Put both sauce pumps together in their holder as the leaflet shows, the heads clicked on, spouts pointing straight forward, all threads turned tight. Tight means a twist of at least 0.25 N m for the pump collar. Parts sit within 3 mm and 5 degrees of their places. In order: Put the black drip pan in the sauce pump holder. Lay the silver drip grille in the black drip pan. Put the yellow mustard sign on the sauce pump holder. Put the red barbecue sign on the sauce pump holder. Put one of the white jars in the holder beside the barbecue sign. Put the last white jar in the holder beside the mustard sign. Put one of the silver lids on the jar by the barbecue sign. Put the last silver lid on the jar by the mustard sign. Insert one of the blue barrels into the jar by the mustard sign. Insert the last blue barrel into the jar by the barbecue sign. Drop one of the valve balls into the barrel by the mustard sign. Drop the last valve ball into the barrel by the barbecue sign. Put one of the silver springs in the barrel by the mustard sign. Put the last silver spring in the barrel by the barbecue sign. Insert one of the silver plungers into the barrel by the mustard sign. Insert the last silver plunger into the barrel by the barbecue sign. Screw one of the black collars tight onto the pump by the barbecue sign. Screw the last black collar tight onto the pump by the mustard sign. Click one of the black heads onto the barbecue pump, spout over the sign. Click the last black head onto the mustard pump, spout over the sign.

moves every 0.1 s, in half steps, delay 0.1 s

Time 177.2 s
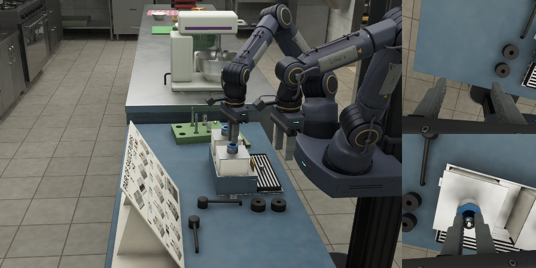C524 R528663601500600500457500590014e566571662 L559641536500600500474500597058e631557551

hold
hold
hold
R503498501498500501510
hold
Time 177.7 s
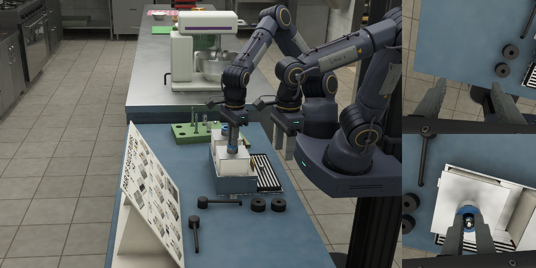C524 R528665601500600500457500590014e565571662 L559641536500600500474500597058e631557551

hold
hold
hold
hold
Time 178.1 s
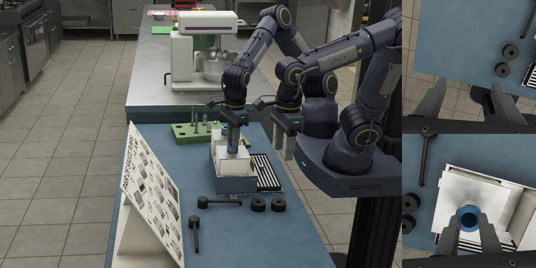C524 R528665601499600500457500590024e565571662 L559641536500600500474500597058e631557551

hold
hold
hold
hold
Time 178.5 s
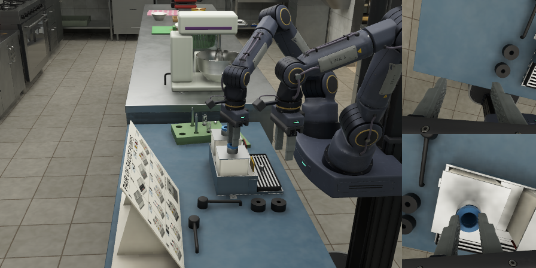C524 R528665601499600500457500590024e565571662 L559641536500600500474500597058e631557551

hold
R501472509
R499450522
R497456558
R493482595502502499503
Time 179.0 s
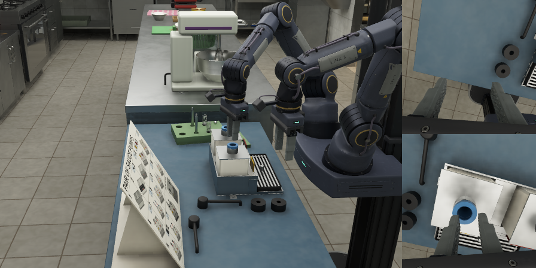C524 R528658604499600499457500590024e567569664 L559641536500600500474500597058e631557551

R491500617
R492506619500502500500
R492506619500502500500
R491506617500504500500
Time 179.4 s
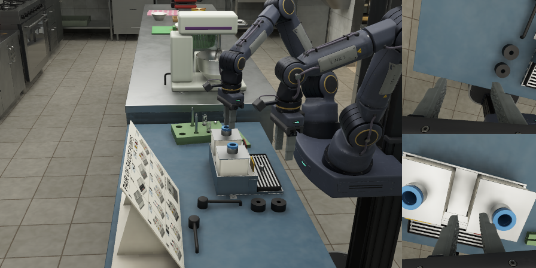C524 R526658627499600500458500591027e571565679 L559641536500600500474500597058e631557551

R491508617
R491508617500502500503
R491508617500502500500
R491506617
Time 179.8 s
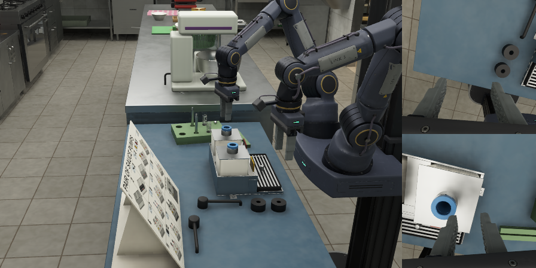C524 R524660651499600499460500592030e577562692 L559641536500600500474500597058e631557551

R492506619502504499500
R492508616
R490508616
R490508620500502500504
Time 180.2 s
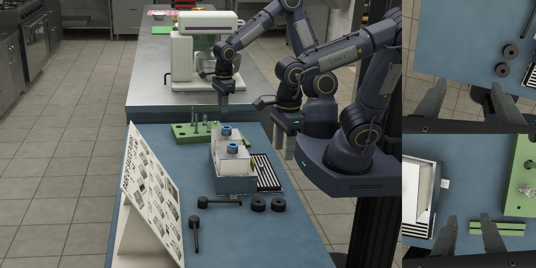C524 R522662675500600500462500592030e582562701 L559641536500600500474500597058e631557551

R491506615500504500500
R492506616501504502505
R491508615
R491510615500502500500
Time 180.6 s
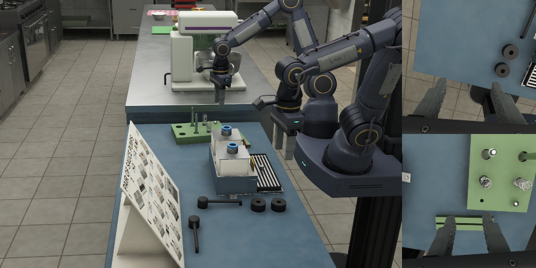C524 R519664700500600499463500593035e585562708 L559641536500600500474500597058e631557551

R492522607
R493536597502502499500
R495554570503502501500
R497568546501502502500
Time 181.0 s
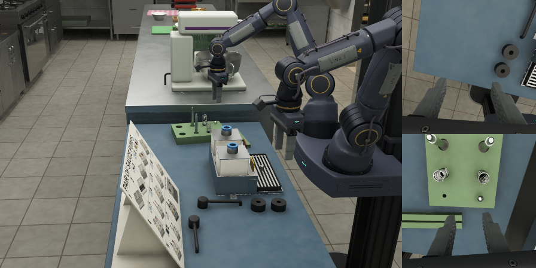C524 R517669721500600500465501594035e582566713 L559641536500600500474500597058e631557551

R501574521
R502574508e464532517
R503564501e467528515
R502556499e471526510
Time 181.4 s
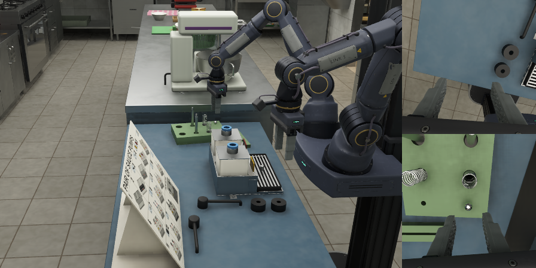C524 R517685725500600500465500594035e575572716 L559641536500600500474500597058e631557551

R501530497
R502512499
hold
hold
hold
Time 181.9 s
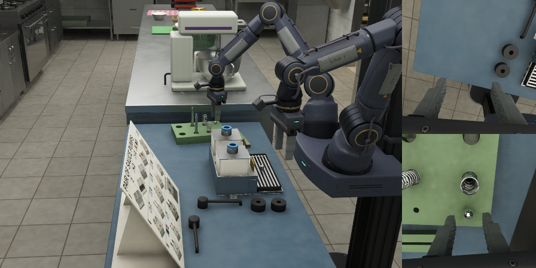C524 R517691725500600500465500594035e571575718 L559641536500600500474500597058e631557551

hold
R501498497
hold
R501498497
hold
R502498499
hold
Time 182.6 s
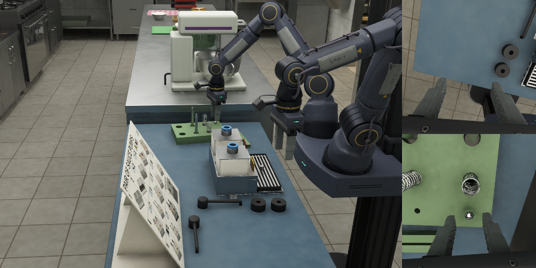C524 R517690725500600500465500594035e571575718 L559641536500600500474500597058e631557551

R502506499
R502518499
R503528501
R503530501
R503522501
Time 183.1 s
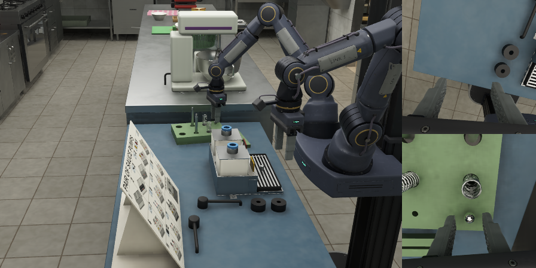C524 R517694724500600500465500594035e569577718 L559641536500600500474500597058e631557551

hold
hold
hold
R502500499500500500465
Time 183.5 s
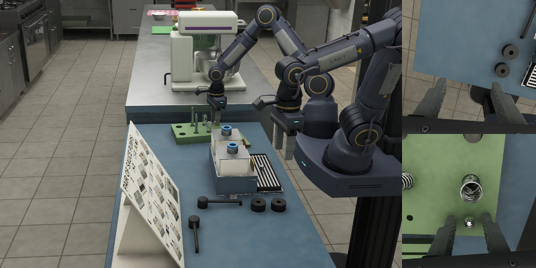C524 R517697725500600500465500594035e568578718 L559641536500600500474500597058e631557551

hold
hold
hold
hold
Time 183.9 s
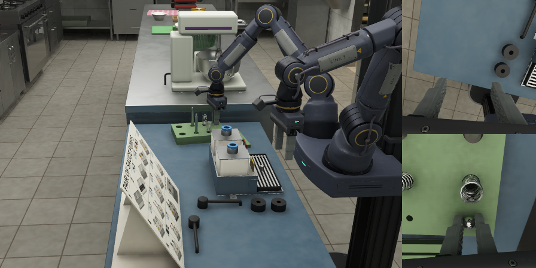C524 R517697724500600500465500594014e568578718 L559641536500600500474500597058e631557551

hold
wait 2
R502474487
R504452467
R508444435
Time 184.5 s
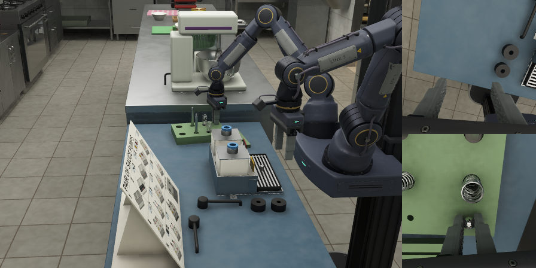C524 R517696724500600500465500594014e568578718 L559641536500600500474501597058e631557551

R511450409
R510450396
R510450396
R510452396
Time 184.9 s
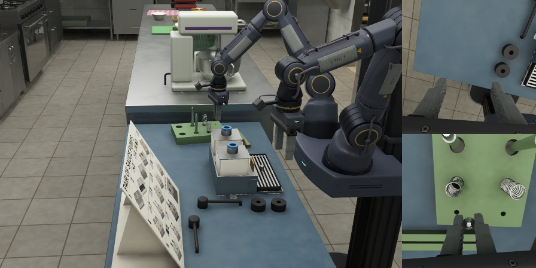C524 R518685707500600500465500594014e573570710 L559641536500600500474501597058e631557551

R512452395
R512452395
R510450396
R511450393
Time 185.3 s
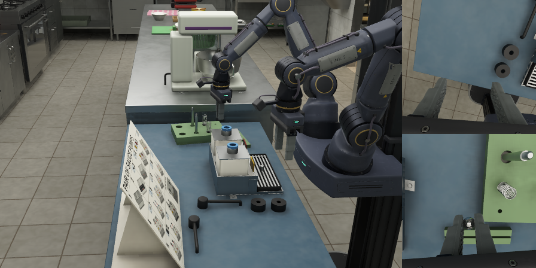C524 R520675686500600500465500594014e577565703 L559641536500600500474501597058e631557551

R511450393
R512454395
R512458395
R512470395
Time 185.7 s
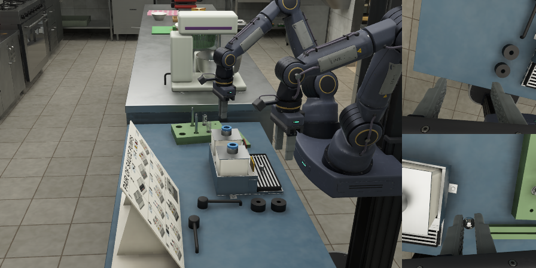C524 R522665663500600500465500594014e579562696 L559641536500600500474501597058e631557551

R510480396
R509490413
R507494438
R505498469
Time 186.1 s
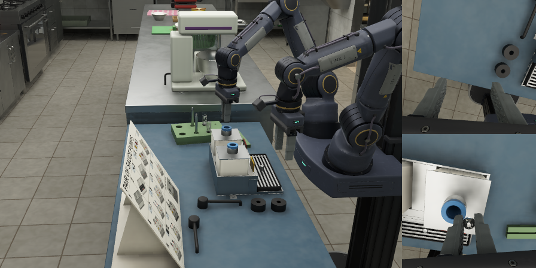C524 R524660642500600500465500594014e576562687 L559641536500600500474500597058e631557551

R504500491
hold
R501498502
R501500502
R501508502
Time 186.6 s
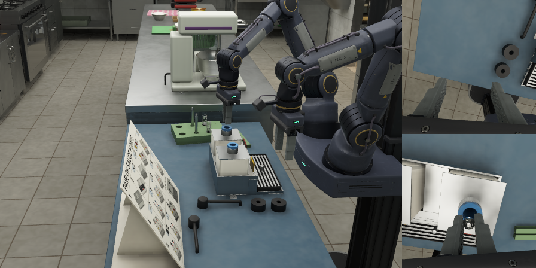C524 R525660638500600500465500594014e575563685 L559641536500600500474500597058e631557551

R502518503
R502522503
R502520503
hold
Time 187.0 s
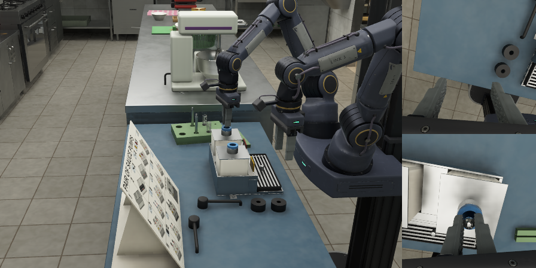C524 R524663638500600500465500594014e573563684 L559641536500600500474500597058e631557551

hold
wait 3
R501500502
R502500503
hold
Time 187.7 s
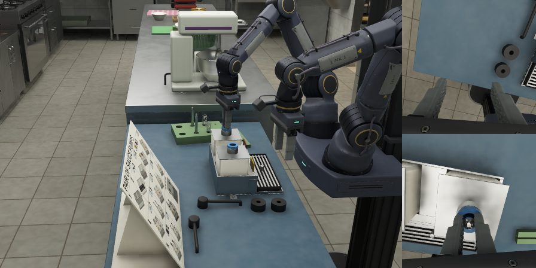C524 R524665638500600500465500594014e573564684 L559641536500600500474500597058e631557551

hold
hold
R503500501500500500510
hold
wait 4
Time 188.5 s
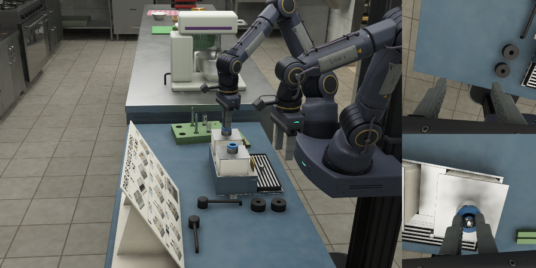C524 R525665639500600500465500594023e573564684 L559641536500600500474500597058e631557551

R501498502
hold
hold
R501474506
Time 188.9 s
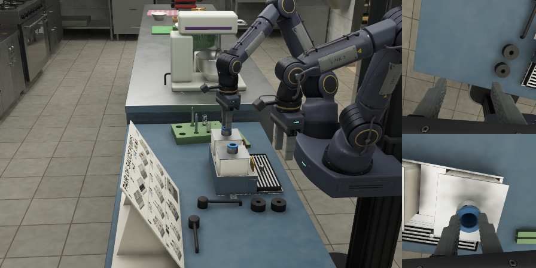C524 R525665639500600500465500594024e573564684 L559641536500600500474500597058e631557551

R499454517500500500503
R490466550
R482498583500500500505
R476520605
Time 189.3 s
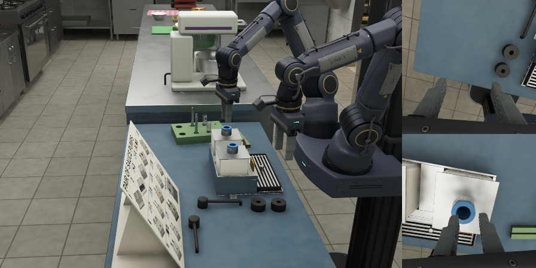C524 R524659643500600500465500594027e576562687 L559641536500600500474500597058e631557551

R476526605
R478526604
R479528606500500500505
R478530604
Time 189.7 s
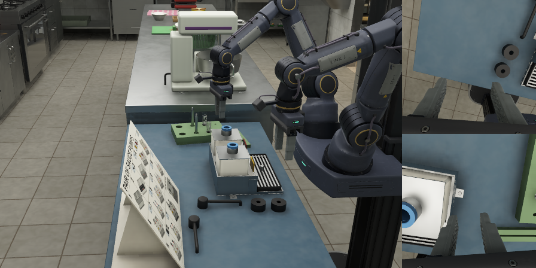C524 R518664664500600500465500594029e577563695 L559641536500600500474500597058e631557551

R476528605
R476528605
R477528602501500502504
R480536596
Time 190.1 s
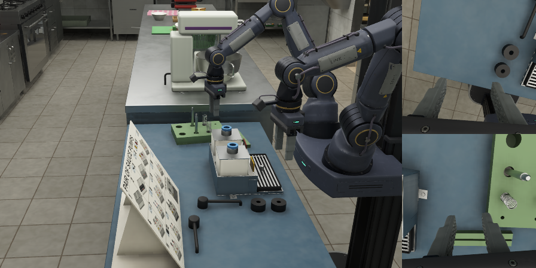C524 R513670686500600499465501594034e575566702 L559641536500600500474500597058e631557551

R483542580
R488546551
R498544520
R502528503
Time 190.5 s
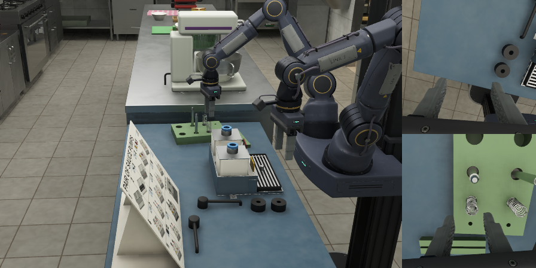C524 R510678702500600499465501594038e570570707 L559641536500600500474500597058e631557551

hold
R502500499
hold
hold
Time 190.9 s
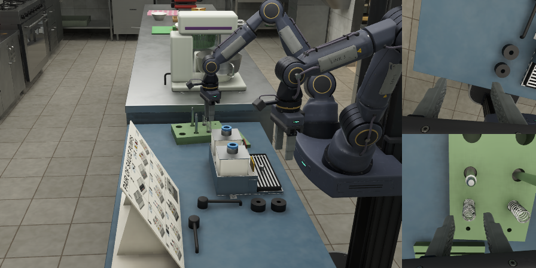C524 R510682702500600500465500594038e569572708 L559641536500600500474500597058e631557551

R500512500
R500526500
R501534502
R503528501
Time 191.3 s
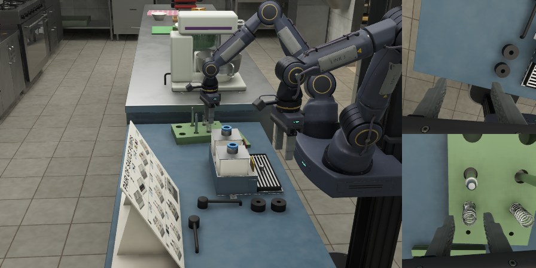C524 R509686702500600500465500594038e567573708 L559641536500600500474500597058e631557551

R503518501
hold
hold
R502496499500502500471
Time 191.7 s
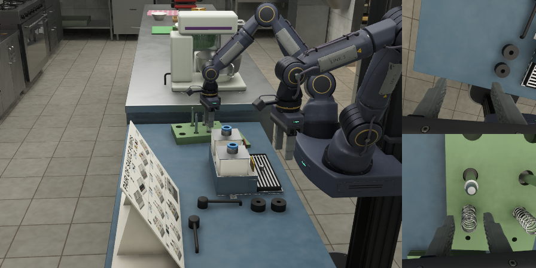C524 R509689702500600500465500594038e565575708 L559641536500600500474500597058e631557551

R502498499
R500498500500500500500
hold
R503498501
